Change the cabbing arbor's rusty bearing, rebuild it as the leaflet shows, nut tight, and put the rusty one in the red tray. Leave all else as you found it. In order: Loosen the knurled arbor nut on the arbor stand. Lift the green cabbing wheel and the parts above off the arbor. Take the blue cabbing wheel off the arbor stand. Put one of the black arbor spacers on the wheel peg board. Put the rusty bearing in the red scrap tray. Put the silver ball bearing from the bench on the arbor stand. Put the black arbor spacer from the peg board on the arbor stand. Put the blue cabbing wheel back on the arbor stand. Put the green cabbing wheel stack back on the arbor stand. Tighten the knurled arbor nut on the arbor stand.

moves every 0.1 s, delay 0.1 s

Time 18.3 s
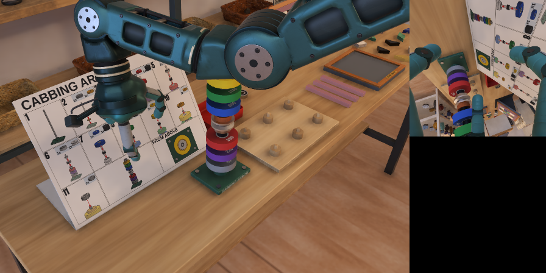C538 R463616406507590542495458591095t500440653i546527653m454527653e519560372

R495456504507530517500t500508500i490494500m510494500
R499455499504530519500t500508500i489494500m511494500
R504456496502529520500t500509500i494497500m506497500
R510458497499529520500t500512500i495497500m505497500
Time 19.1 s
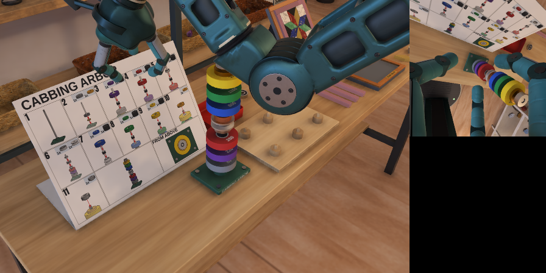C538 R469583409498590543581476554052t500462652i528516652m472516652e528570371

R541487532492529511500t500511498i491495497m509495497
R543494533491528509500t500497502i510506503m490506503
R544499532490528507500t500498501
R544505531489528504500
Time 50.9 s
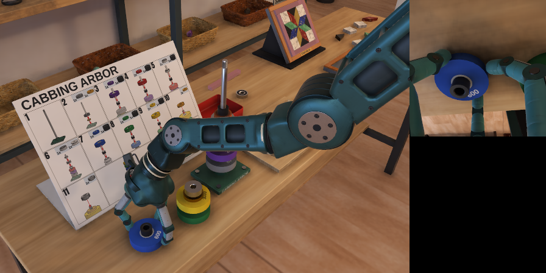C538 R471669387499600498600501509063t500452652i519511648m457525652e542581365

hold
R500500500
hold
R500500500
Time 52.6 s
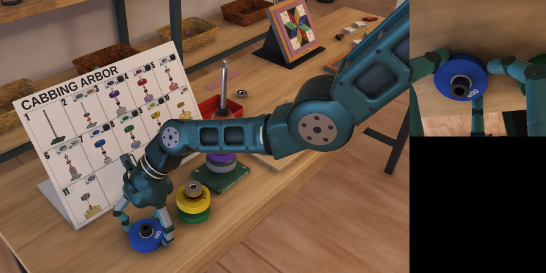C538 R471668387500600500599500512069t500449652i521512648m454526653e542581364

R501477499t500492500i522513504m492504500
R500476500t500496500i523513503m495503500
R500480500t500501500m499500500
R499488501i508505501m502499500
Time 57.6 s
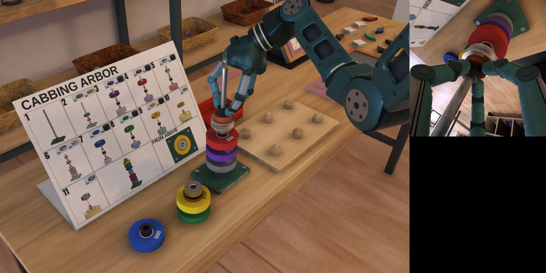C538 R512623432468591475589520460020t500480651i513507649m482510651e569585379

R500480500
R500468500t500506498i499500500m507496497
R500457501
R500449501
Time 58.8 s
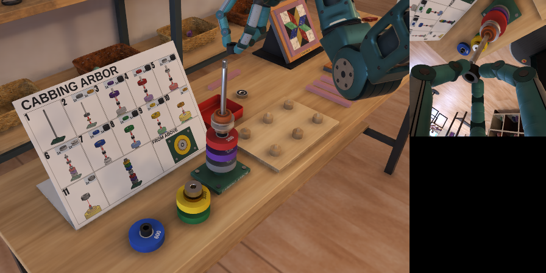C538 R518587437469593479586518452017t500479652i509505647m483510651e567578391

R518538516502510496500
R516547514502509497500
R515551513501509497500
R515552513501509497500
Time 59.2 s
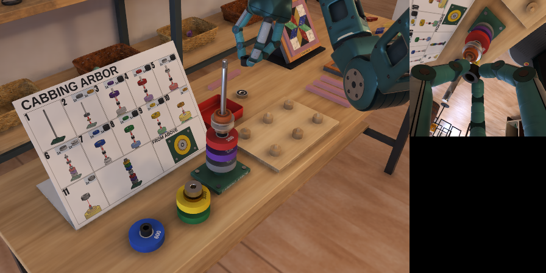C538 R526601444471594485578515439017t500479652i509505647m483510651e571582386

R515552513502509497500
R515552513502508497500
R515552513502508497500
R515552513502509497500
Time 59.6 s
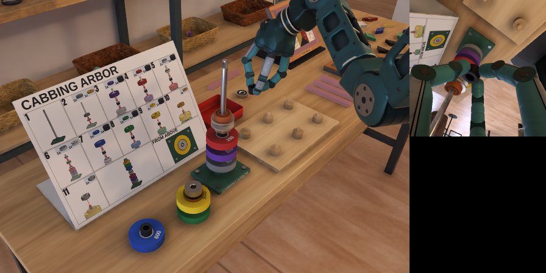C538 R532623450473596489571512430017t500479652i509505647m483510651e573585381

R515553513502509497500
R515552513502509497500
R515551513503509497500
R514550513503508497500
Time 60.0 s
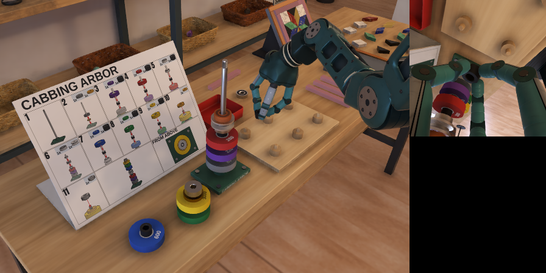C538 R538644455476597494562510422017t500479652i509505647m483510651e575585380

R511545510502507497500
R506534507
R502523502501502497500
R499513501502500493500
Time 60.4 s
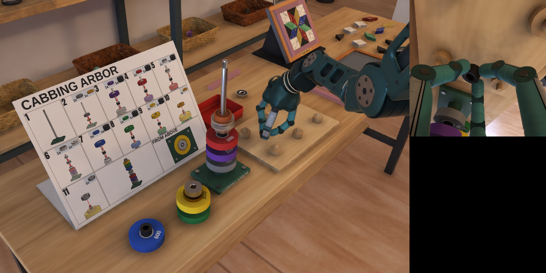C538 R543662459479598498555510417017t500479652i509505647m483510651e575583385

R498507499502500488500
R497503500502500484500
R497502499501500486500
hold
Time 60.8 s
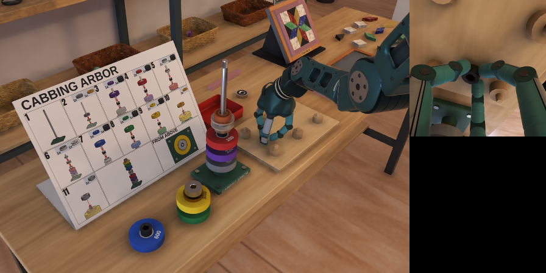C538 R543666459494600500556503417017t500480652i509505647m483510651e571582387

hold
R500502500
hold
hold
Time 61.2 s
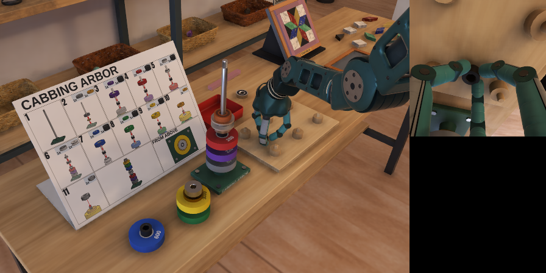C538 R543666459500600500556500417017t500480651i509505647m483510651e569581387

R499501500500499500500t500504498m504497498
R499501500500498500500t500501500m501500500
R499501500500497500500t500499500i501501500m499500500
R500500500t500498500i502501500m499501500
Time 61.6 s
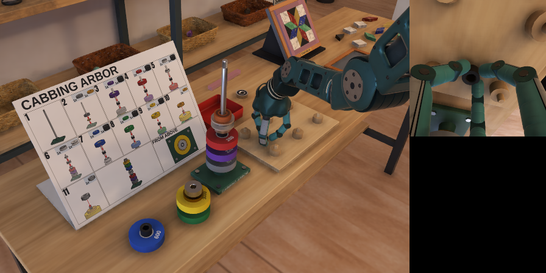C538 R543666459500600500557500418018t500479652i509505647m482510651e569581387

R500496499500500500500t500498500i503502501m498501500
R500490499500503500500t500497500m498501500
R498480497499502501500t500491500i511507502m492504500
R495472495499499502500t500488500i517510503m489506500
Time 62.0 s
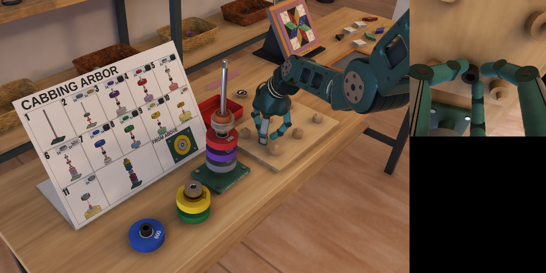C538 R543665459500600500558500418024t500477652i512507648m480512652e570582386

R489464490498494504500i516509504m491505501
R482459484497489506500t500495501
R479456481497487507500i505503502
R478456480496487508500m499501500
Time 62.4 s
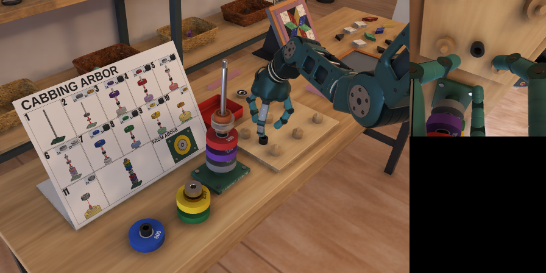C538 R539651455495600498563502422052t500465652i529517652m470517652e571585380

R478457480496487508500t500499500i502501500
R478456481496486508500
R478458481496486508500
R477460481495487509500
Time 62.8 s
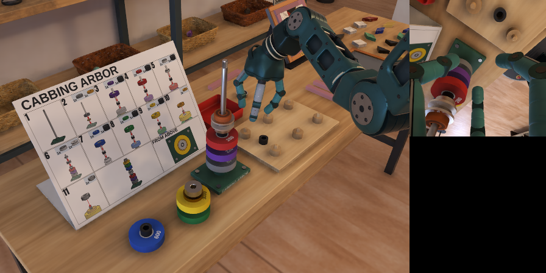C538 R529633447485599492576506435055t500464653i531518653m469518652e571586378

R476470480495486509500
R476481479495486509500
R477493479496486508500
R480501482497488508500
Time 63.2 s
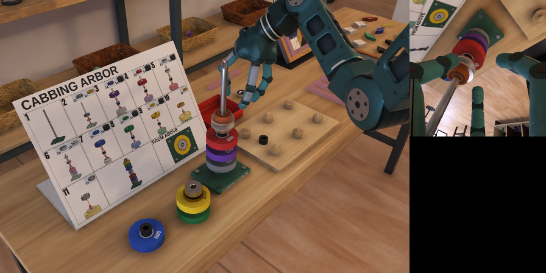C538 R520620439476596483586513450056t500463653i532518653m469518652e569585379

R486510488497492505500
R494516495498496503500
R498517499
R500514500
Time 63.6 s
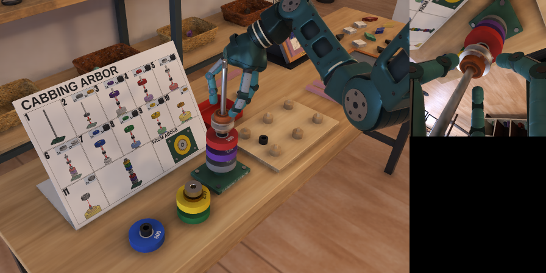C538 R513623433472593477590518461056t500463653i532518653m469518652e569585379

R500508500
hold
hold
hold
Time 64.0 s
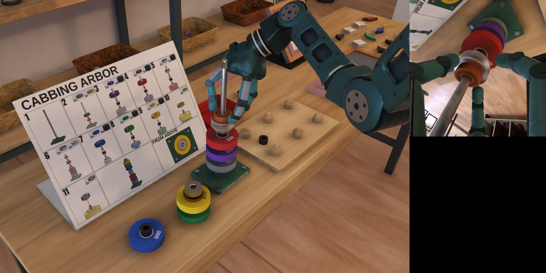C538 R513627433471593476590518461056t500463653i532518653m469518652e569585379

Rt500505500i495497500m504498500
hold
Rt500505500m504498500
Rt500505500i495497500m504498500
Rt500505500m504498500
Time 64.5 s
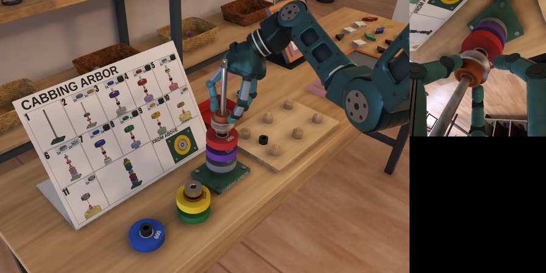C538 R513627433471593477590518461047t500468653i527516653m472516652e569585379

Rt500502499i498499499m502499499
Rt500505498i495497498m507496498
Rt500509497i491495496m511494496
Rt500510497i490494496m513493495
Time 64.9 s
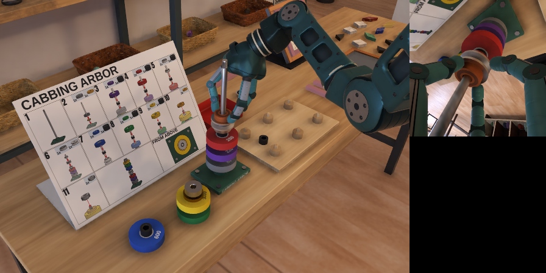C538 R513627433471593477590518461041t500470652i523513652m473515652e569585379

Rt500511497i492495497m514492495
R501496500
R501491500i498499499
R500482500t500511496
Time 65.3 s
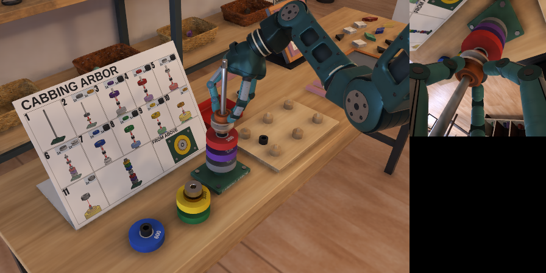C538 R513627433471593477590518461033t500471653i514508649m475515652e569585379

R500473500
R500463500
R500454500
R500448500500500500500
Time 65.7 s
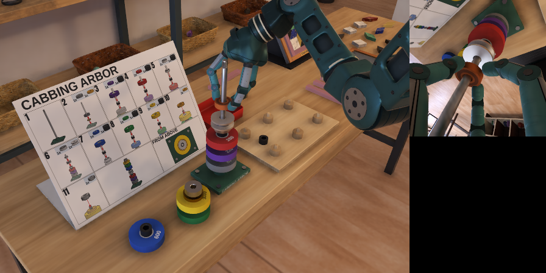C538 R513617433471593477590518461032t500471653i514508648m475515652e568584380

R500447500
R500452500
R499459499
R495470496501499499500
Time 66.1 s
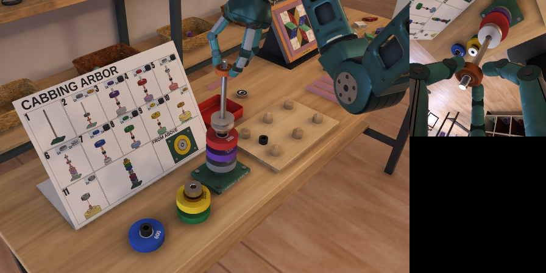C538 R513596433471593477590519461032t500471653i513508648m475515652e566581387

R488482491503497497500
R479493483505494495500
R470500476507492493500
R463504471509490491500
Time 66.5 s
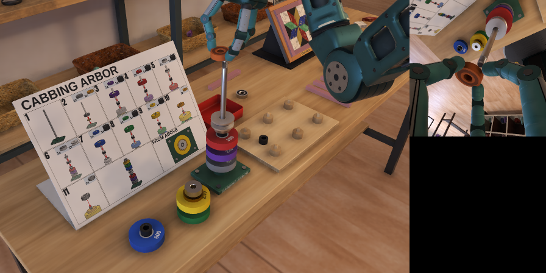C538 R509587430475595480592517465032t500471653i513508648m475515652e561578389

R461507470510489491500
R462510470510489491500
R463510470510490491500
R468509474509492492500
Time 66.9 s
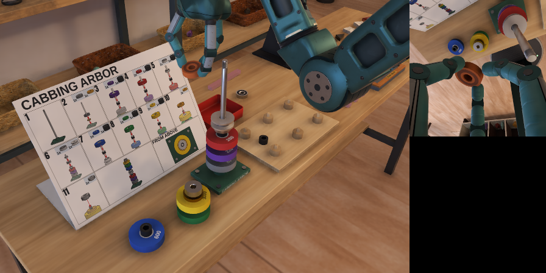C538 R494590418490599490598508481032t500471653i513508648m475515652e550578383

R475506480507494494500
R485504488504496497500
R494501495502498499500
R499500499
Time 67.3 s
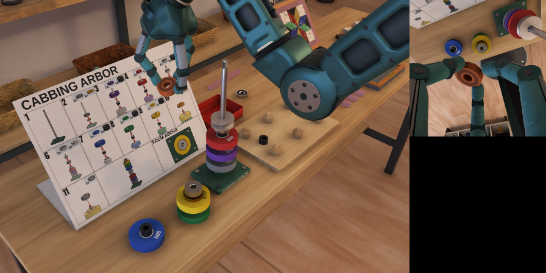C538 R483593410500600500600500491032t500471653i513508648m475515652e542576377

hold
R501500500
hold
B501500499
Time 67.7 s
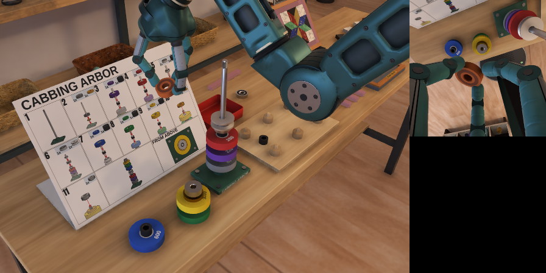C538 R483593410500600500600500491032t500471653i513508648m475515652e542577377

B505500492
B512500479
B521499463
R499501504 B530499449
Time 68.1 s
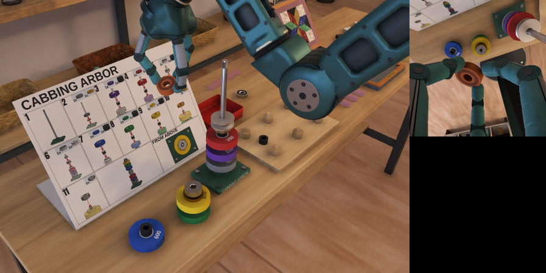C538 R484593413500600501599500489032t500471653i513508648m475515652e541577379

B537498438
B542497429
B545497423
B546497423
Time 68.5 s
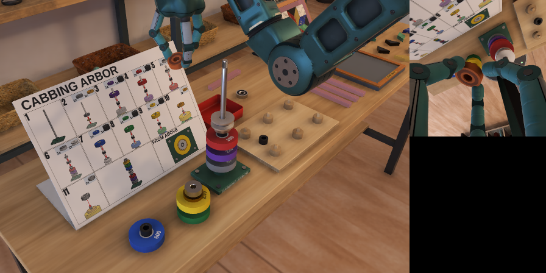C538 R489594442501600500596500472032t500471653i513508648m475515652e540577398

R502499500 B545497425
B542497429
B538498438
B531498449
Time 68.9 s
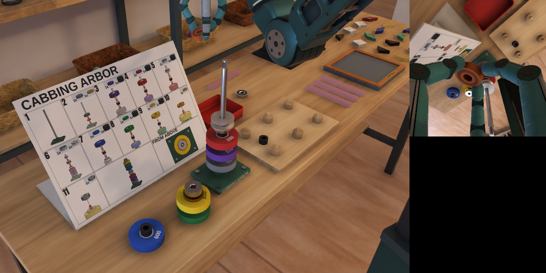C538 R502594476500600500588500452032t500471653i513508648m475515652e542577421

R500499498 B523499462
B513499477
R500498496
R499498496
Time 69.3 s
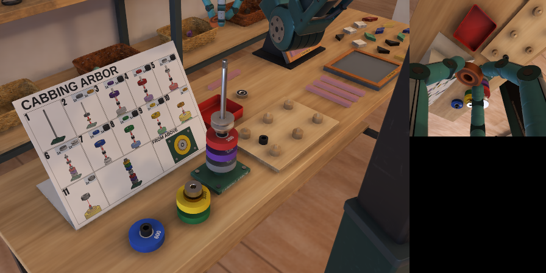C538 R511594493500600500582499442032t500471653i513508648m475515652e545577434

hold
hold
hold
hold
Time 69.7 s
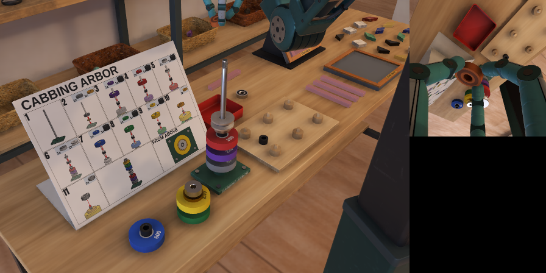C538 R511593492500600500582500442032t500471653i513508648m475515652e545577434

hold
hold
hold
hold
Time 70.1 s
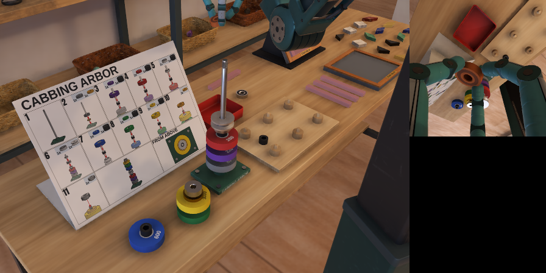C538 R511594492500600500582500442032t500471653i513508648m475515652e545577434

R500511500500501500500
R499524500501503501500
R499537499502504501500
R499544499502505502500
